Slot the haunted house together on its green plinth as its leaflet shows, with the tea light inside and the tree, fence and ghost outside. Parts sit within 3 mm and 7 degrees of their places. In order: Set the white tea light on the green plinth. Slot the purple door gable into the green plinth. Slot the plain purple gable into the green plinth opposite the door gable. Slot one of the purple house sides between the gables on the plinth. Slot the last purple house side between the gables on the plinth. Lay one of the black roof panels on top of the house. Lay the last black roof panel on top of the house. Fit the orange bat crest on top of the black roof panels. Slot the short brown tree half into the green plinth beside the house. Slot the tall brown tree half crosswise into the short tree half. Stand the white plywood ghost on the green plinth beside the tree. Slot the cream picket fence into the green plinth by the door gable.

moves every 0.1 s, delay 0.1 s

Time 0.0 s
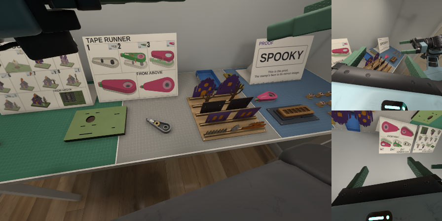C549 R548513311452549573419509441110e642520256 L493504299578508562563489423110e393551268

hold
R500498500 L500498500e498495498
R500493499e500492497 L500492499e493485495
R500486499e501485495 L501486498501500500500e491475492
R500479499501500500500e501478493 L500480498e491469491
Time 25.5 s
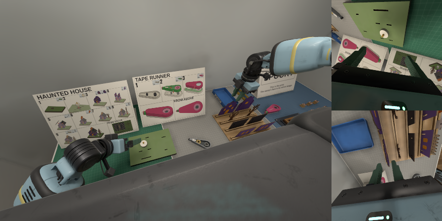C549 R597616375499600503527503404027e614524308 L455628314532576557407536504109e392612226

L497499497497488487500
L497499497496488486500
L497499497496488486500
L497499497496489486500
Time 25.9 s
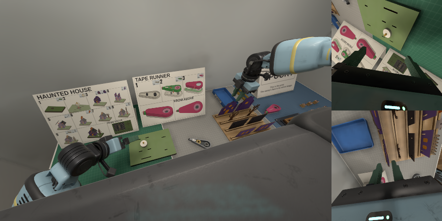C549 R597616375499600503527503404027e614524308 L454628313536572559417554485109e394615219

L497499496496489486500
L496498496496489486500
L496498496495489485500
L497499496495490485500
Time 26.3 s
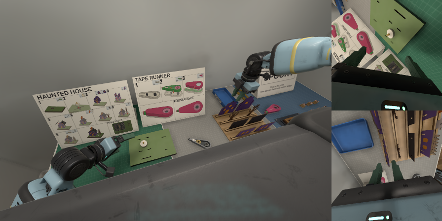C549 R597616375499600503527503404027e614524308 L453627311542568561434569468109e397617213

L497499496495490485500
L496498496495490485500
L496498496495490485500
L496498496495491485500
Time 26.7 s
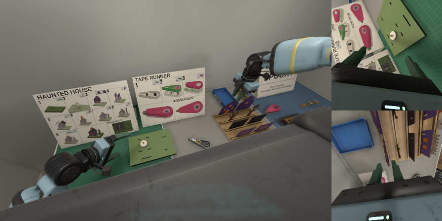C549 R597616375499600503527503404027e614524308 L451626309547562563458578454109e400618206

L496498495495491485500
L496498495494491485500
L496498495494492484500
L496498495494492484500e503499487
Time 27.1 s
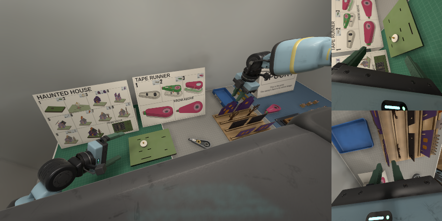C549 R597616375499600503527503404027e614524308 L450625307552557564480581444109e402619202

Re502503499 L495498495494492484500
L495498494494493484500
L496498494494493484500
L496497494494493484500
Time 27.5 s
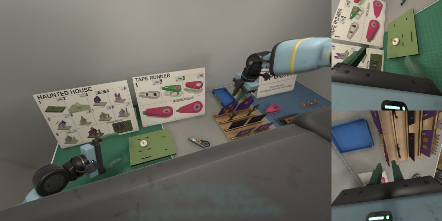C549 R597616375499600503527503404027e615525308 L448624305557549565507577436109e404619196

L495497494494494484500
L494497494493494484500
L494497493493494484500
L494497492493495483500
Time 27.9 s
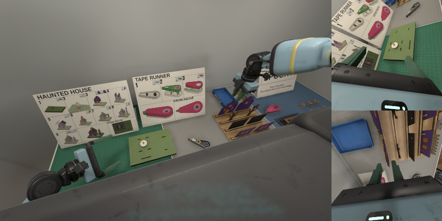C549 R597616375499600503527503404027e615525308 L445623302562540567534563430109e407618190

L494497492493496483500
L493497492493496484500
L492496491493496484500
L491496490493496483500
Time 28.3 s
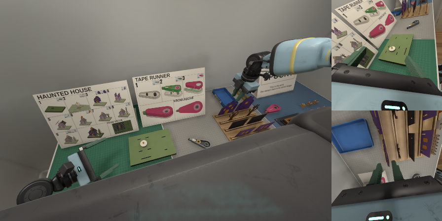C549 R597616375499600503527503404027e615525308 L442621298567531567553544427109e409618185

L490496488493496483500
L488495486493497483500
L485494484492498484500
L479493479493498484500e502493483
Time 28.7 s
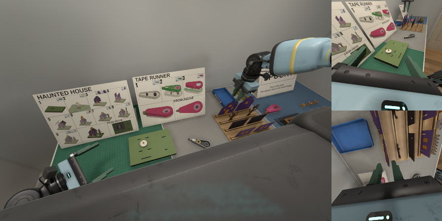C549 R597616375499600503527503404027e615525308 L437619293570521568565520427109e410615179

L475493475494499486500e502491480
L478495477496499491500
L483495483498500495500
L490498491
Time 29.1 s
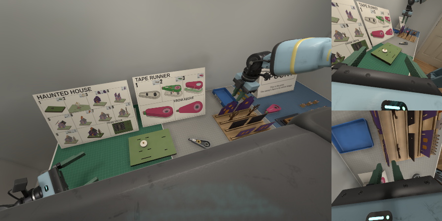C549 R597616375499600503527503404027e615525308 L428616283572514568569502427109e410611171

hold
L500500500
hold
R500501500
R501508501
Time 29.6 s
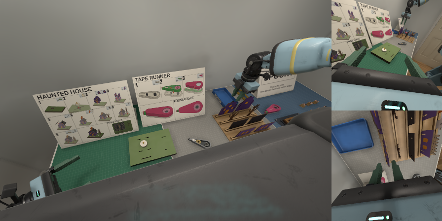C549 R597616375499600503527503404027e615525308 L426616281572514568568501427109e410611171

R502517501501499500500
R502522501
R501524501
R500521501
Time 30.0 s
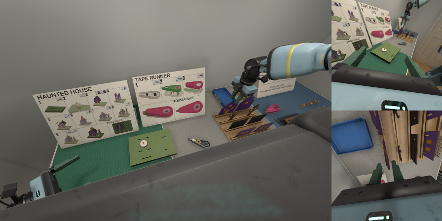C549 R598623375500600503528503404027e613529310 L426616281572514568568501427109e410611171

R500517501
R500509501
R500503500
hold
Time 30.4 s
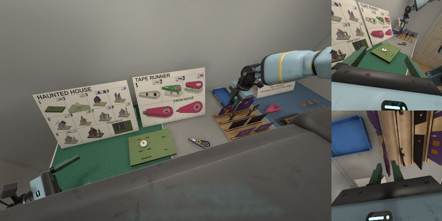C550 R598629375499600504528504404027e612531312 L426616281572514568568502427109e410611171

R500500500500500500473
hold
hold
hold
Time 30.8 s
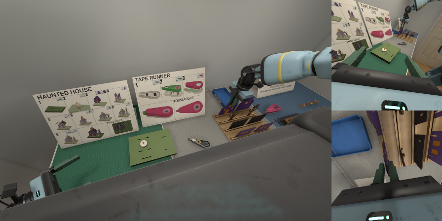C549 R598629375499600504528504404006e612531312 L426616281572514568568502427109e410611171

hold
hold
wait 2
R500490500
R500478499
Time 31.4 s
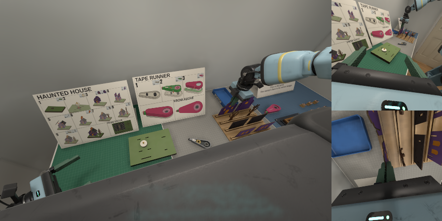C550 R598628375499600503528503404002e613530311 L426616281572514568568501427109e410611171

R499468498502500501500
R498462495503500501500
R496459487507501502500e526485468
R492462480511502504500e540502454
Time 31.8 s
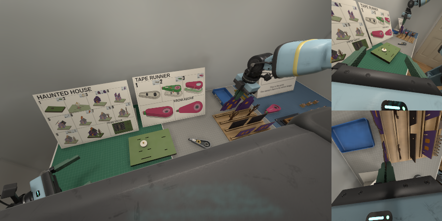C550 R597614374498600508528508404002e617524306 L426616281572514568568501427109e410611171

R488475476514502505500e542521452
R485487475515502505500
R480497478514502505500
R477501482512502504500
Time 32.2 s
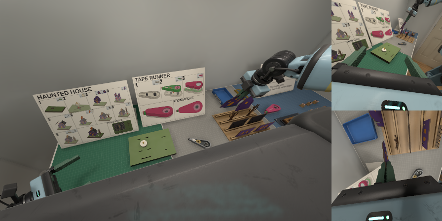C549 R590605363491594532523533408002e636538282 L426616282572514568568502427109e410611171

R476503483512502503500
R473504486510503503500e502548485
R469506489508504502500e498511501
R467507491507504501500e497507507
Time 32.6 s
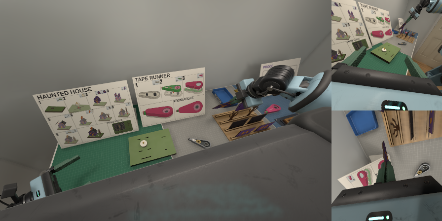C549 R580606357489589545518546413002e638557275 L426616282572514568568502427109e410611171

R467508492505503501500e490535508
R466508494503502501500
R465507496502502501500
R459508495501502501500
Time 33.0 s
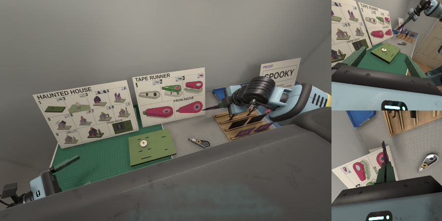C549 R563610353490585552513553416002e631574281 L426616282572514568568502427109e410611171

R452508493500502501500
R448507492499501500500e458538530
R446506490497500500500
R447504489495499501500e454524529
